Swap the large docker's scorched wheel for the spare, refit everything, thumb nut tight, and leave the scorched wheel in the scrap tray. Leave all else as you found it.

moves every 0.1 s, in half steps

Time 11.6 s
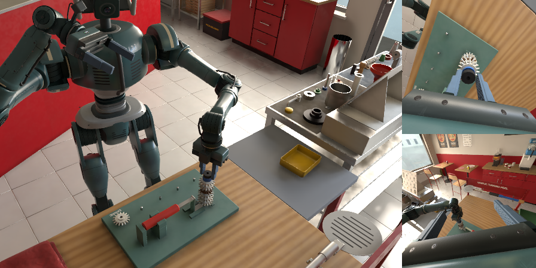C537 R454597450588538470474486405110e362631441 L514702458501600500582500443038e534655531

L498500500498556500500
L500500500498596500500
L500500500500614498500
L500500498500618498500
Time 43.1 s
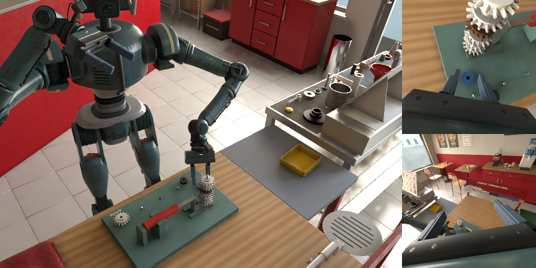C537 R454597450588538470474486405110e362631441 L510732478509582444401500484042e545660567

L500446498500502500500e509470502
L499434496500504500500e511462502
L503416481500506500500
L506406464498508500500
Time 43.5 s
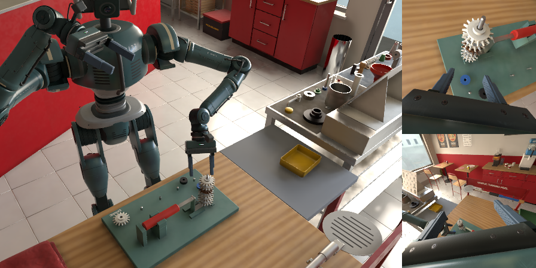C537 R454597450588538470474486405110e362631441 L510718476508582444401500487067e547652568

L511414441498508500500
L514434422498508500500
L512460424498508500500e494478446
L509486441e492492455
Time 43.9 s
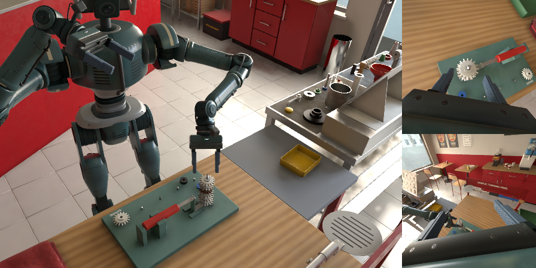C537 R454597450588538470474486405110e362631441 L513703461504582442400500493067e547646559

L506514468500502498500e493506475
L502530491
L502528500
L500518500
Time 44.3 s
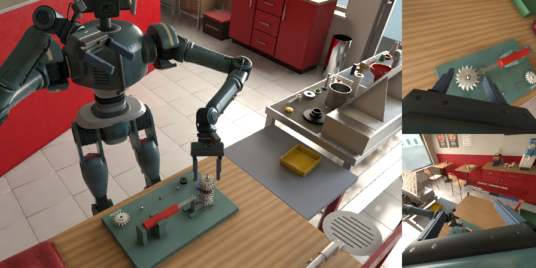C537 R454597450588538470474486405110e362631441 L514707457504582442400500494067e546648555

L500508500
L500504500
L500502500
L500502500
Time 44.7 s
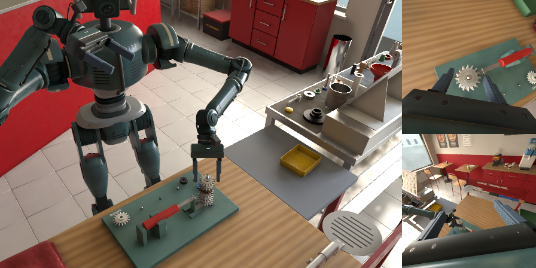C537 R454597450588538470474486405110e362631441 L514709457504582442400500494067e546649555

hold
hold
hold
L500500502500500500483
L500500502500498500500
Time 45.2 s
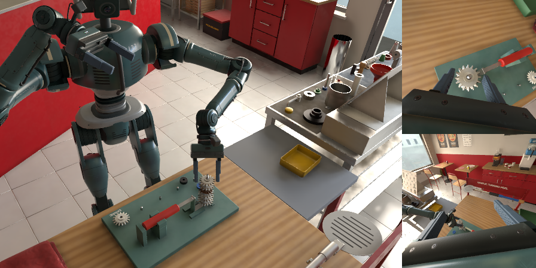C537 R454597450588538470474486405110e362631441 L514709457504582442400500493059e546649555

hold
L500500500500498500500
L500494500500498500493
L500486500
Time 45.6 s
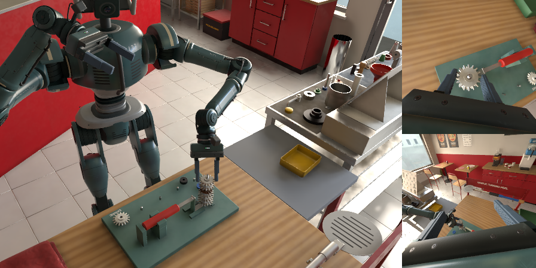C537 R454597450588538470474486405110e362631441 L514708457505582442400500492054e546649555

L500474500
L500466500
L500452500
L496446501
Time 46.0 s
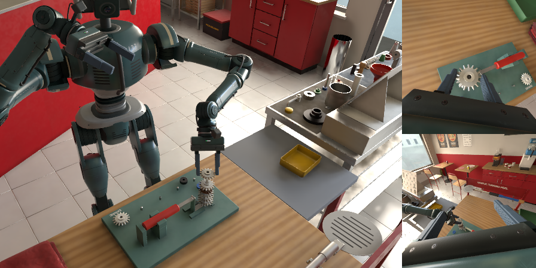C537 R454597450588538470474486405110e362631441 L514699457505582442400500492054e547646556

L474456505
L451478509
L430512507e490506467
L415546502e481524451
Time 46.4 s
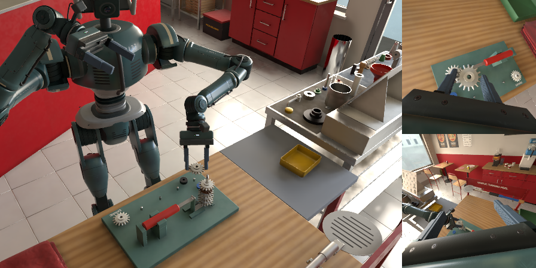C537 R454597450588538470474486405110e362631441 L502698459505581442400501492054e546645552

L411564490e470542438
L414570477500500502500e461548432
L424576474e458550439
L434582474e453554446
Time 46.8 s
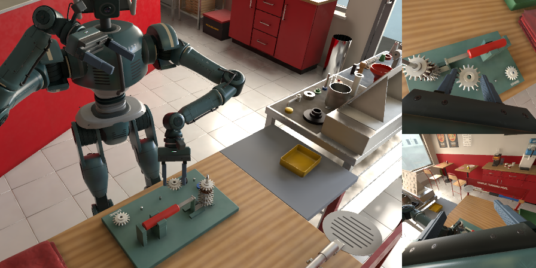C537 R454597450588538470474486405110e362631441 L484713454505581442400500491054e538655538

L454586480500500500500e459554465
L470588489e466550480
L485572495
L496554499
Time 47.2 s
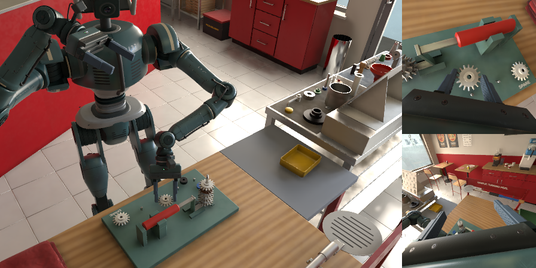C537 R454597450588538470474486405110e362631441 L478730452505581442400500492054e530665533

L500538500
L500528500
L500516500
L500508500
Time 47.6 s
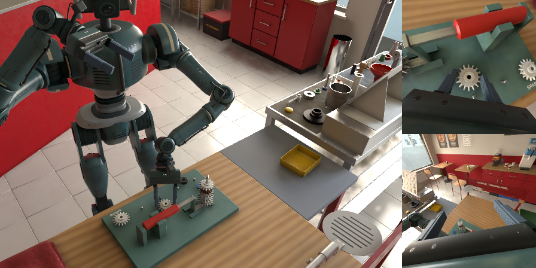C537 R454597450588538470474486405110e362631441 L478735452505581442400500492054e529669533

L500504500
hold
hold
L500500500
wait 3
L500502500500500500513
L502504500500498500500
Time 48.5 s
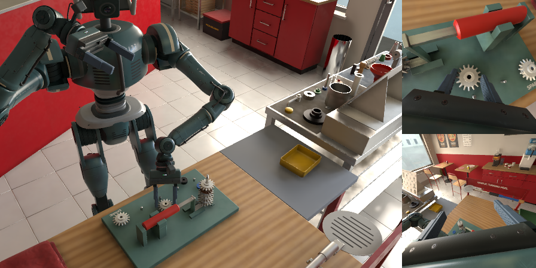C537 R454597450588538470474486405110e362631441 L478735452505581442400500492055e529669533

L502502500
L500496500
L500490500
L500484500
